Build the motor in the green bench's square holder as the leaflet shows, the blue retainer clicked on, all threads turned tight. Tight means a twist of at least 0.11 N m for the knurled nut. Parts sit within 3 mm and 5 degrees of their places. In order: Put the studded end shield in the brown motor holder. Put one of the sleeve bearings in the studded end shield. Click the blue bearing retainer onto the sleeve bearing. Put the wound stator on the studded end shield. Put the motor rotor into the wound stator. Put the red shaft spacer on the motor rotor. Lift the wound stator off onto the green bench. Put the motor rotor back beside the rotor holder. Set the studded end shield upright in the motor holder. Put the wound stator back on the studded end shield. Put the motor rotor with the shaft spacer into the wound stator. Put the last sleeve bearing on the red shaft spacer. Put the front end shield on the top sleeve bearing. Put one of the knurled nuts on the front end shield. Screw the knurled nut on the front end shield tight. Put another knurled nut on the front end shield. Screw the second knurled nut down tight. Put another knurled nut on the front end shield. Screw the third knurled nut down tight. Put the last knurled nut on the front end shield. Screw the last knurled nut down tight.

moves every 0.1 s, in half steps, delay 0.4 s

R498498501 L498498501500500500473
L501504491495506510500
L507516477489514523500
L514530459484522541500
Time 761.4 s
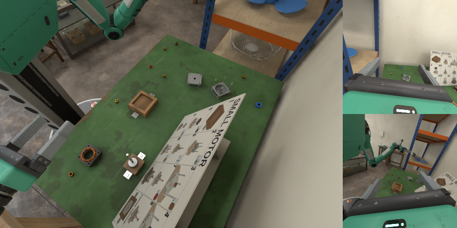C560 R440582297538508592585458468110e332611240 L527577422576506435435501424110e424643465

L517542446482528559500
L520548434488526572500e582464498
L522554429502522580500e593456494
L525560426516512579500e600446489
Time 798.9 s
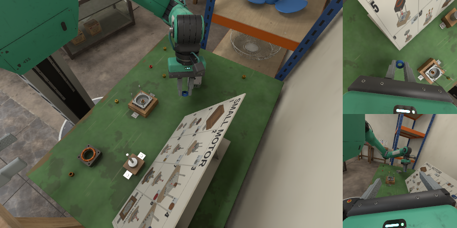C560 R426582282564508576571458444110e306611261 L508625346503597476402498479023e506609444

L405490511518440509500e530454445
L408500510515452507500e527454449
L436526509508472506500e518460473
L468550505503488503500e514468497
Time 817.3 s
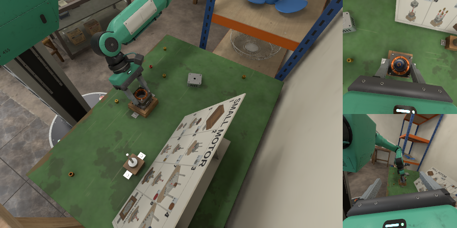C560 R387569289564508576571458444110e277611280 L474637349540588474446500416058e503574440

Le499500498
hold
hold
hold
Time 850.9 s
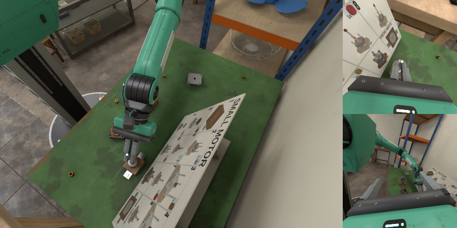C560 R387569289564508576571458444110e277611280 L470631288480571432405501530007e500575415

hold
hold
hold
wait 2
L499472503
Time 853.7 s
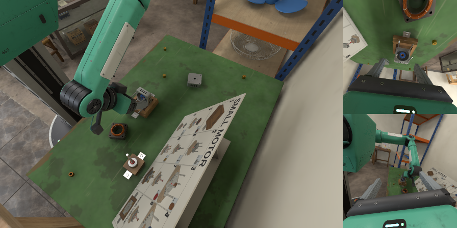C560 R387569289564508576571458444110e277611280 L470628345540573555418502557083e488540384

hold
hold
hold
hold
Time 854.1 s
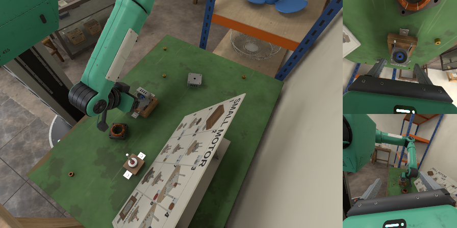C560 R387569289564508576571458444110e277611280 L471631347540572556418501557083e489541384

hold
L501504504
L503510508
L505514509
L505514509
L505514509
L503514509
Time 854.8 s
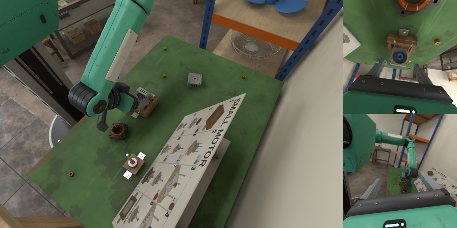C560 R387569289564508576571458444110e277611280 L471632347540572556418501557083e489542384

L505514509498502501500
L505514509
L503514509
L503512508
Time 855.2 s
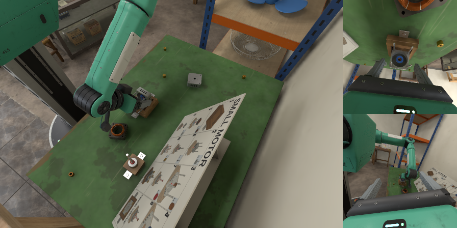C560 R387569289564508576571458444110e277611280 L473635349540572556418501557083e489544385

L502510506
L502510506
hold
hold
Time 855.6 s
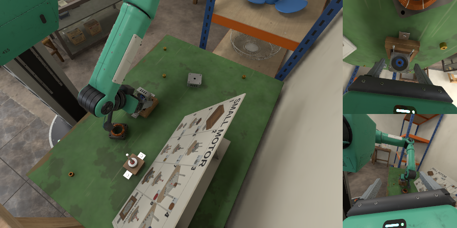C560 R387569289564508576571458444110e277611280 L473638350541572556418501558083e490546386

hold
L501498502500500500460
L501498502500500500460
L499498503500500500460
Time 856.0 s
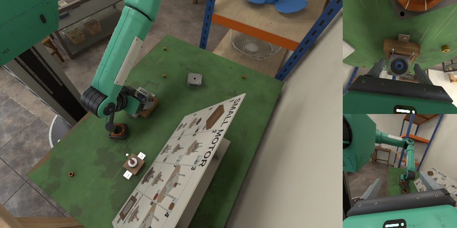C560 R387569289564508576571458444110e277611280 L474640351541573556418501558083e490547386

L499498503500500500460
L499498503500500500490
L499498503500500500490
L499498503500500500490
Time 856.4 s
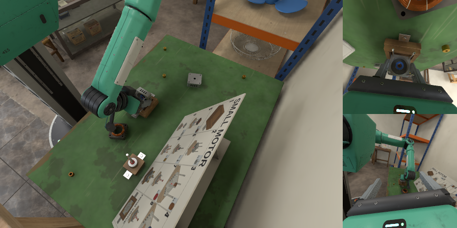C560 R387569289564508576571458444110e277611280 L474640351541572556418501558058e490547386

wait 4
L499480504500498500500
L499464504
L499462504495498504500
L499474504488500508500
L501486502476500517500
L497494499467498522500
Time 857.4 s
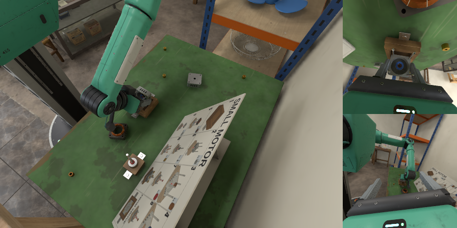C560 R387569289564508576571458444110e277611280 L474637351540573556418501557057e491544387

L497496499460498524500
L497496499457498527500
L498496501457498527500
L496498501457498527500
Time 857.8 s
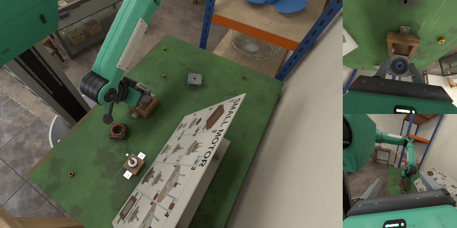C560 R387569289564508576571458444110e277611280 L474633351532584544418501557057e496541397

L497500499457500527500
L497500499457498527500e515526607
L498500501457498527500
L498502501457498527500
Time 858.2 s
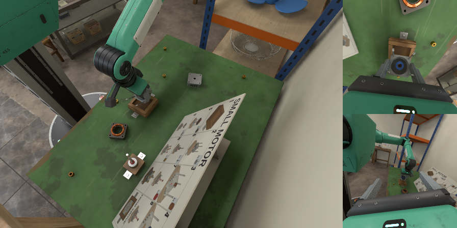C560 R387569289564508576571458444110e277611280 L473633350510599512417502556057e503543419

L498504501457500527500
L497502499457500527500
L497500499457498527500
L497498499458498527500
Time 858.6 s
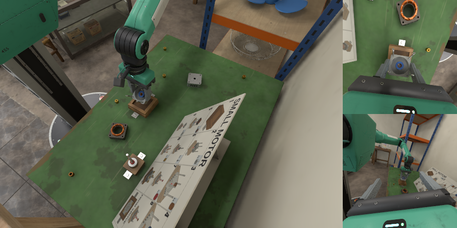C560 R387569289564508576571458444110e276610281 L473634350493599486416502554057e505550441

L498498501463498523500
L498502501472500518500
L498512501484500510500
L499520503493500504500
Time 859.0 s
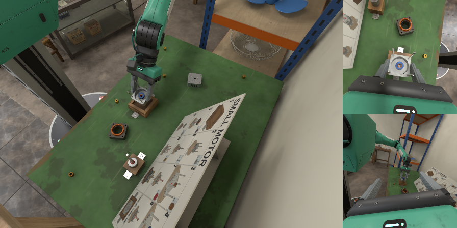C560 R387569289564508576571458444110e276610281 L472634349474587457416501554057e502560461

L499516503
hold
hold
hold
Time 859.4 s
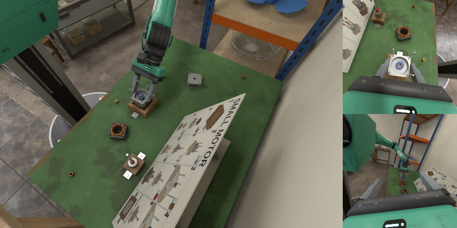C560 R387569289564508576571458444110e277610281 L472636349467578446416501554057e500566467

hold
hold
L498496501
hold
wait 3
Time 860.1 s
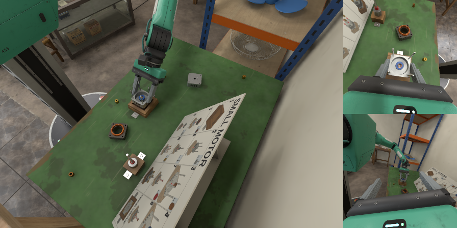C560 R387569289564508576571458444110e277610281 L472637349467578446416501554057e500566467

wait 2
L500500500
L500504500499500498500
L500508500
L499508503
L499508503e503498497
L499508503
L498508501
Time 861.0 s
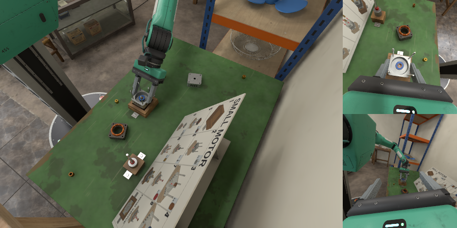C560 R387569289564508576571458444110e277610281 L473638349467578446416502554057e500567467

L500506500
L499508503
L499508503
L499506503
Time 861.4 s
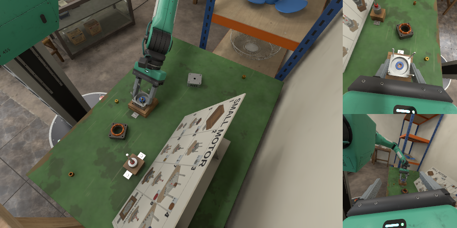C560 R387569289564508576571458444110e277611280 L473640349467578446416501554057e500567466

hold
hold
L499500503500500500513
hold
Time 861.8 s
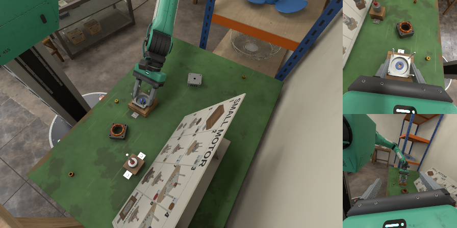C560 R387569289564508576571458444110e277611280 L473642348467578446416502554057e500568465

hold
hold
hold
hold
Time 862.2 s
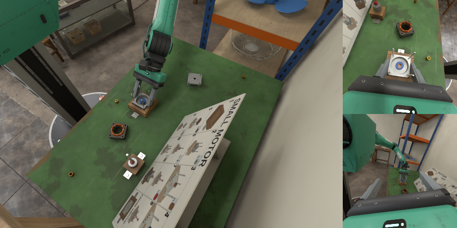C560 R387569289564508576571458444110e277611280 L473642349467577446416502553070e500568466

hold
L498474501
L498448501
L498424501
L498420501
L496420495500496500500e503458503
L490432484504490499500e508458487
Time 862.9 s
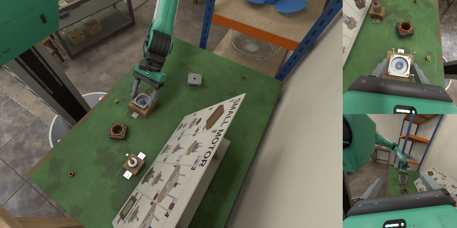C560 R387569289564508576571458444110e277611280 L473639349467578446416501554070e500566467

L474466460509480497500
L460504438513472495513
L454526427515466495500
L454532427515464495500
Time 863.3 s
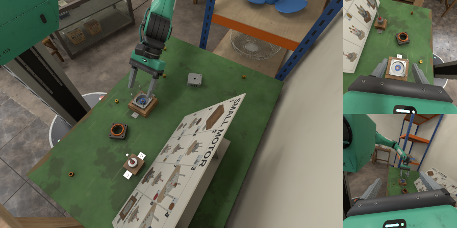C560 R387569289564508576571458444110e277611280 L472623348469578446414502552070e501558467

L453536429514462497500
L456540433514464497500
L460544440511472496500
L464548451507482496500
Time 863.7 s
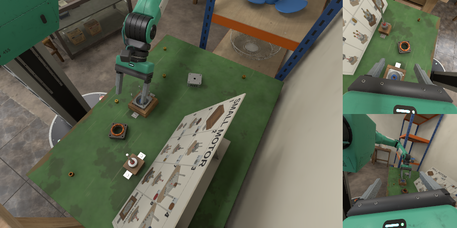C560 R387569289564508576571458444110e277611280 L464625335482584448406501533083e505557446

L477546470e488534445
L490538489500498500500e492524475
L497520499e497510492
hold
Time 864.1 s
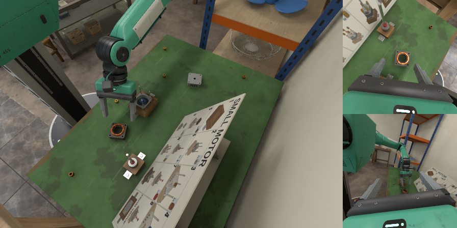C560 R387569289564508576571458444110e277611280 L455634321495589454401501512083e503564423

hold
hold
hold
hold
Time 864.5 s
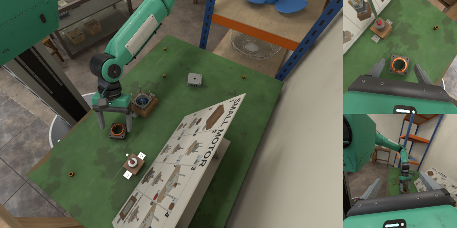C560 R387569289564508576571458444110e277611280 L453640318497589454400501510083e502567420

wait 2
L499502503512500498500
L499504504525500498500
L499506503537500498500
L499508504546500497500
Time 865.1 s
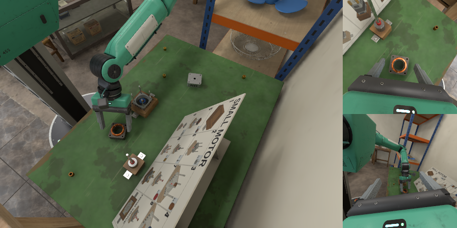C560 R387569289564508576571458444110e277611280 L453640318497589454400501510083e502567420

L500506506551500495500
L500504506553500495500
L498502507555500494500
L498502507556500496500
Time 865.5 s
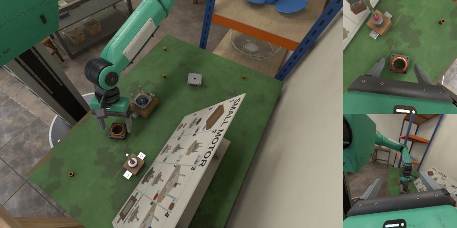C560 R387569289564508576571458444110e277611280 L453642318499597477400501510083e500562408

L498502507554500497500
L500502506553500495500
L499498504549500496500
L499498504543500496500
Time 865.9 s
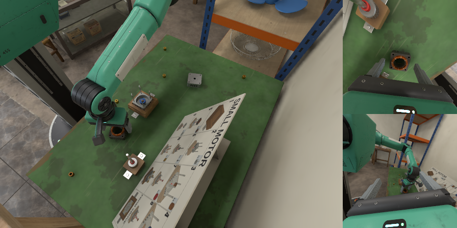C560 R387569289564508576571458444110e277611280 L453643319503599516400501510083e492559390

L499498504533502497500
L499498504522502497500
hold
L501498504504500499500
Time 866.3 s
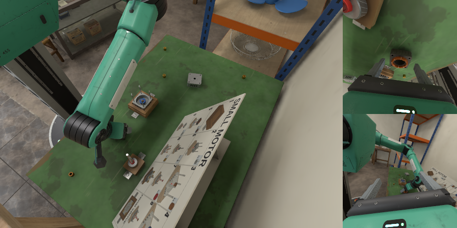C560 R387569289564508576571458444110e277611280 L453643320506585552400501510083e481562374

hold
hold
hold
hold
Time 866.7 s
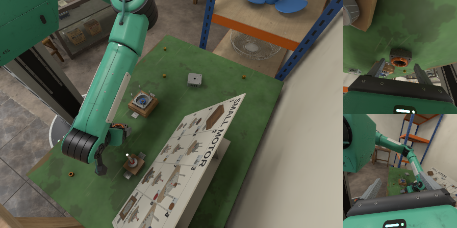C560 R387569289564508576571458444110e277611280 L454643320507581558401501510083e478563370

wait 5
L499510504
L502520506498500501500
L502524506
L501520504
hold
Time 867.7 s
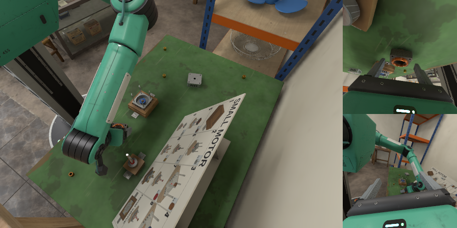C560 R387569289564508576571458444110e277611280 L454643320507581558401501510083e477564370

hold
L499498503
L499498503500500500460
L499498503500500500460
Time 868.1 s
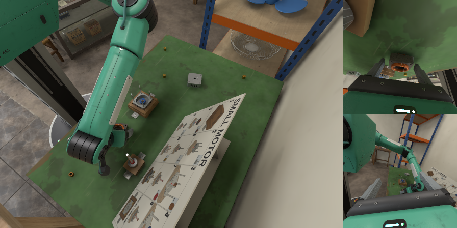C560 R387569289564508576571458444110e277611280 L454648320507581558401501510083e477566370

L499498503500500500460
L499498503500500500490
L499498503500500500490
L499498503500500500490
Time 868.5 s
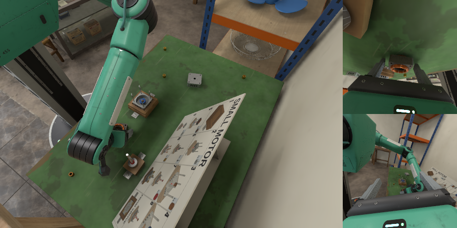C560 R387569289564508576571458444110e277611280 L454648320507581558401501510060e477566370

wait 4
L498490501494500500500
L496480499488500502500
L493480498478502503500
L492486494467506507500
L489488491459506510500
L487488492455506511500
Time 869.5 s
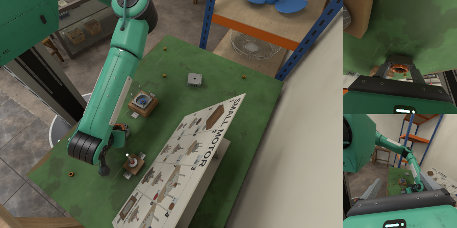C560 R387569289564508576571458444110e277611280 L453647320507583555401501510058e479565372

L486488490453506510500
L485490488453508510500
L483490489453508512500e534504562
L482490489451508512500e534506569
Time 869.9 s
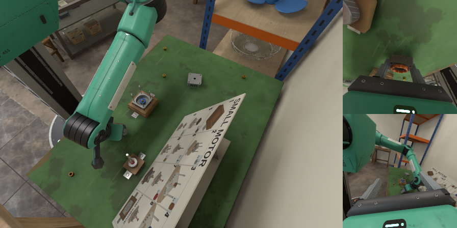C560 R387569289564508576571458444110e277611280 L451645318503594534401498514058e487561382

L482488489451508512500
L482490491451506512500
L482492489453506510500
L482494489453508510500
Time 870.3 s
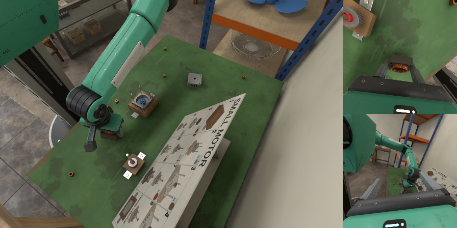C560 R387569289564508576571458444110e277611280 L448644316496600500402496521058e495561395

L480496490451508510500
L483496493451508512500
L484498495451508512500
L484498495453506512500
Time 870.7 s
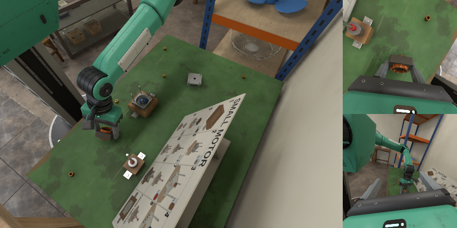C560 R387569289564508576571458444110e277611280 L444642313487594467404497528058e500568409

L484500495457506510500e486568558
L488500496465506508500e486554545
L492506496476504504500e487542530
L494510500486502503500
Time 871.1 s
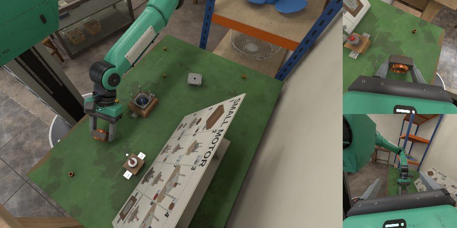C560 R387569289564508576571458444110e277611280 L440642311477576439406499535058e500581424

L497508503
hold
hold
L499496503498500501500
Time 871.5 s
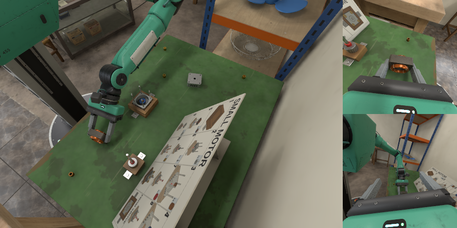C560 R387569289564508576571458444110e277611280 L438644310470559425408502538058e497591431

hold
hold
hold
hold
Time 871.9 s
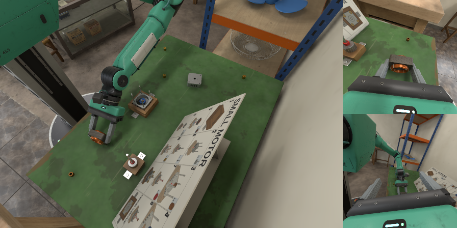C560 R387569289564508576571458444110e277611280 L438644310470558425408502538058e497592432

hold
L499498503
L499502503
L499504503
L499504503
L499502503
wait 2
